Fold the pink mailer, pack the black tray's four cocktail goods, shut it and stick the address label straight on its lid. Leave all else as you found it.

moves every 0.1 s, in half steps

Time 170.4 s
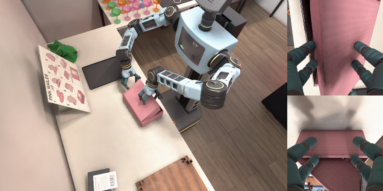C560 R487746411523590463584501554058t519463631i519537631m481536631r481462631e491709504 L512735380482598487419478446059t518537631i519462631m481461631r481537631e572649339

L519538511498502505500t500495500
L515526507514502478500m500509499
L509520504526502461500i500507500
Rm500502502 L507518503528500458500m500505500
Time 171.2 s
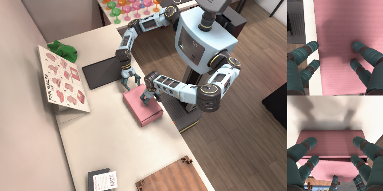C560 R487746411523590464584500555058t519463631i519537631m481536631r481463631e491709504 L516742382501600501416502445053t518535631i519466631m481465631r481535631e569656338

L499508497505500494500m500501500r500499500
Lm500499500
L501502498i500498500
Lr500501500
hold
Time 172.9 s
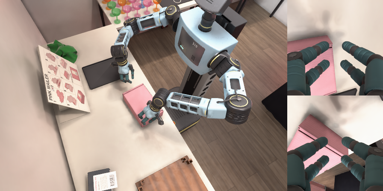C560 R482734414522596484529510595022t519480631i519519631m481519631r481481631e485700496 L509728343471595489416469455020t519519631i519482631m481482631r481518631e594654327

Rm500502500
hold
R502498501500500500500 L502500501
R502498501
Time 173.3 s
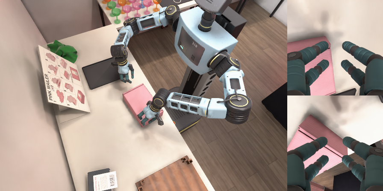C560 R481734414521596484528510595024t519480631i519520631m481520631r481480631e485700496 L508728343470595488416468456021t519519631i519481631m481481631r481519631e595654327

hold
R499498502501492503500 L499498488498502504500
R495492502502470510500 L487500446493504515500e523524488
R489488504503446517500 L478502400486508526500e541542482
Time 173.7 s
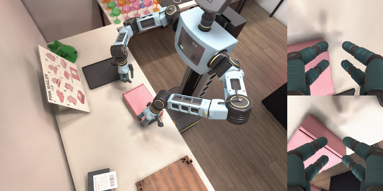C560 R481733414520597486520510597024t519480631i519520631m481520631r481480631e485699495 L507728339466593487417464457021t519519631i519481631m481481631r481519631e596655326

R486484502503428521500 L470506363482510536500
R484484501504420524500e487462476 L469512345479510541500
R483484503504416524500e486454483 L468520343478510543500
R481484507504416526500 L467524342478512543500
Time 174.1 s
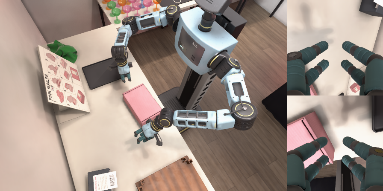C560 R478731414512599495476507597024t519480631i519520631m481520631r481480631e483694491 L501730315447582481425443466021t519519631i519481631m481481631r481519631e604662323

R481482509504416526500 L466530344478512543500e512554492
R483484508504424524500 L468534345478512543500
R489490506503446517500 L469536352481510542500
L472532360480510539500
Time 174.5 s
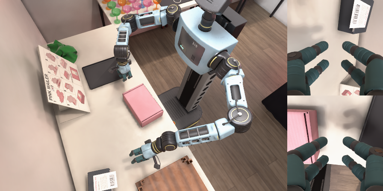C560 R475729415500600500441500581024t519480631i519520631m481520631r481480631e482689490 L495736291429567479437426478022t519519631i519481631m481481631r481519631e604670322

L479522396484506530500
L490510436
R501498503 L497502472493498510500
L501498492
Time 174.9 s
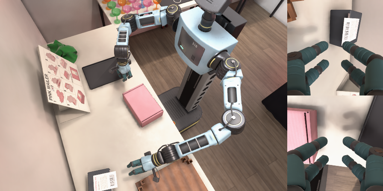C560 R475729415500600500439500579024t519480631i519520631m481520631r481480631e482689490 L493738280422558477445419483022t519519631i519481631m481481631r481519631e601677322

hold
hold
hold
L500498504
R500500504
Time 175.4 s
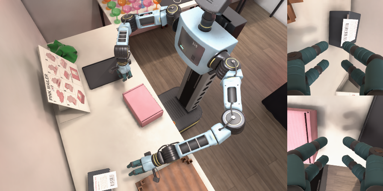C560 R475729415500600500439500579024t519480631i519520631m481520631r481480631e482689490 L493738280422557476445418483022t519519631i519481631m481481631r481519631e601677323

L499498506
hold
hold
hold
hold
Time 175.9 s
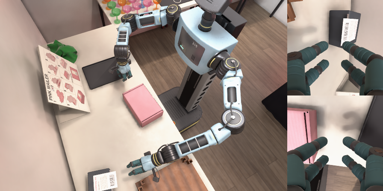C560 R475729416500600500439500579024t519480631i519520631m481520631r481480631e482689491 L492738280422557476445418483022t519519631i519481631m481481631r481519631e601677323

B502508494
B505522485
B509535475
B510540472
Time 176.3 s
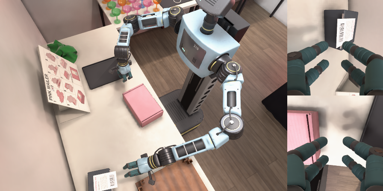C560 R475729414500600499442501582024t519480631i519520631m481520631r481480631e486689487 L488737278421557479444418486022t519519631i519481631m481481631r481519631e598677315

L505504494 B509536475
B506524484
hold
hold
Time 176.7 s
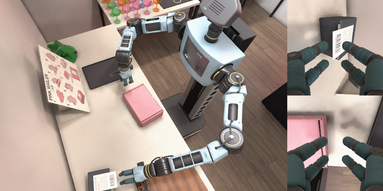C560 R477729407500600501446499584024t519480631i519520631m481520631r481480631e491689483 L483739270420557483444418488022t519519631i519481631m481481631r481519631e594677304

hold
hold
hold
hold
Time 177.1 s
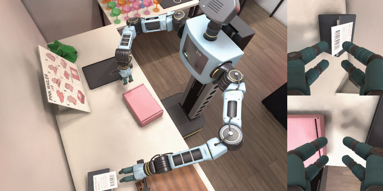C560 R477729408500600500446500584024t519480631i519520631m481520631r481480631e490689483 L483738272420557483444418488022t519519631i519481631m481481631r481519631e594677305

hold
hold
hold
hold
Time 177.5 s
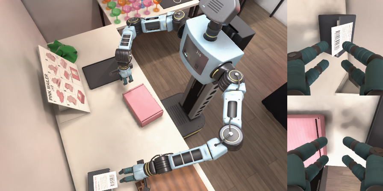C560 R477729409500600500446500584024t519480631i519520631m481520631r481480631e490689483 L483738272420557483444418488022t519519631i519481631m481481631r481519631e595677305

hold
L492514499
L482528496
L474542495
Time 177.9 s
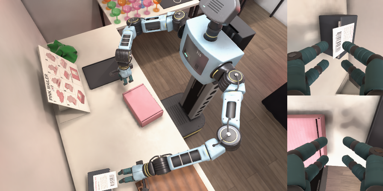C560 R477729408500600500446500584024t519480631i519520631m481520631r481480631e490689482 L481740271420557483444418488022t519519631i519481631m481481631r481519631e593679305

L470544493
L466536493
L463520494
L459508493
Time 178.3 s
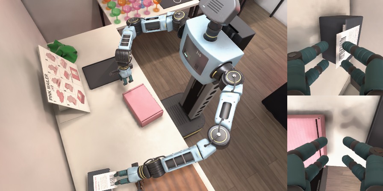C560 R477729408500600500446500584024t519480631i519520631m481520631r481480631e490689483 L476746270420558483444418488022t519519631i519481631m481481631r481519631e586686308

L460502495
L470502497
hold
hold
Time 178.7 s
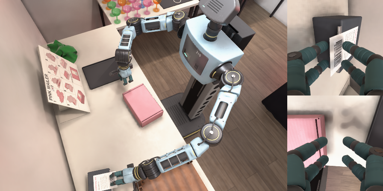C560 R477729408500600500446500584024t519480631i519520631m481520631r481480631e491689483 L471747269420558483444418488022t519519631i519481631m481481631r481519631e580689311

hold
L503496503
hold
Lt500494500i500505500m500505500r500496500
L501496503
Lt500494499i500505500m500505500r500496500
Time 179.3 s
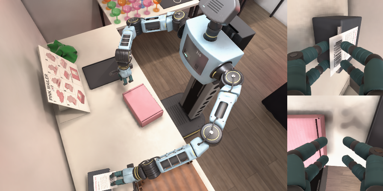C560 R477729408500600500446500584024t519480631i519520631m481520631r481480631e490689483 L471746269420557483444418488017t519516632i519483631m481483631r481517631e580690312

L499496502t500494499i500505500m500505500r500496500
L498498504t500494500i500505500m500505500r500496500
L498498504i500505500m500505500r500496500
Lt500496500i500505500m500505500r500496500
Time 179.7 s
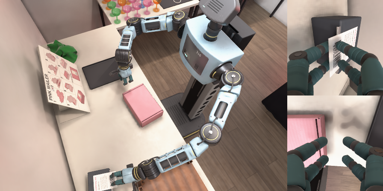C560 R477729408500600500446500584024t519480631i519520631m481520631r481480631e490689483 L470746269420557483444418488003t519508631i519489631m481489631r481512631e579690312

L499496502t500500499i500505500m500505500r500496500
Li500500499m500505500r500496500
Li500499500m500500499r500495500
L497490501t500499500i500502499m500502499r500499499
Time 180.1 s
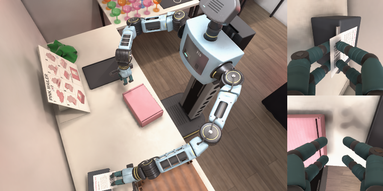C560 R477729408500600500446500584024t519480631i519520631m481520631r481480631e490689482 L470746269420557483444418488002t519509631i519491631m481492632r481509631e579690312

L497478501t500494498i500511496m500510495r500492496
L495458502t500490496i500518492m500518492r500485492
L491444500t500488494i500520490m500520490r500481490
L487426500t500488494i500517491m500517491r500481490
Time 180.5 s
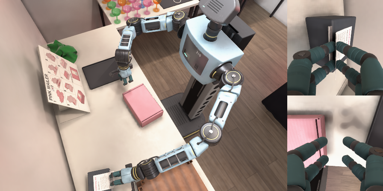C560 R477729408500600500446500584024t519480631i519520631m481520631r481480631e491689483 L469742268420557483444418488000t519507630i519496630m481496630r481507630e579687311

L485414500
L491400509
L505388522500498500500
L523400555500496500500
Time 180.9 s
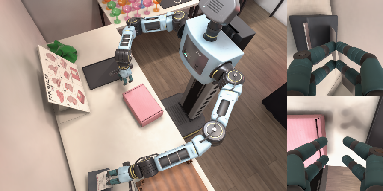C560 R477729408500600500446500584024t519480631i519520631m481520631r481480631e490689483 L467727269420557483444418488000t519507630i519496630m481496630r481507630e580679310

L539436597500492500500
L550476635501490498500
L553502658503488499500
L553508667502488501500
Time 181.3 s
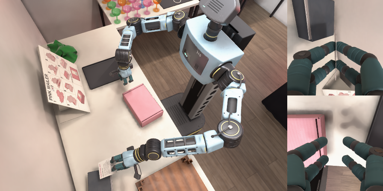C560 R477729408500600500446500584024t519480631i519520631m481520631r481480631e491689483 L472720283421558479444418486000t519507630i519496630m481496630r481507630e590667306

L549506667501486503500
L550504666499486502500e511512496
L548504665499486502500e488508503
L550506666499486502500e471506506
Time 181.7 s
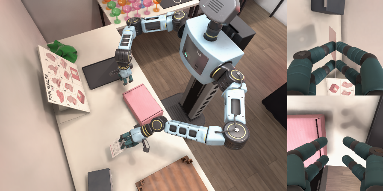C560 R477729408500600500446500584024t519480631i519520631m481520631r481480631e491689482 L481721311423558472446418481000t519507630i519496630m481496630r481507630e594669305

L550508666499488502500e456508511
L550508666502488501500e434506520
L550508666502488501500
L550508666500486500500
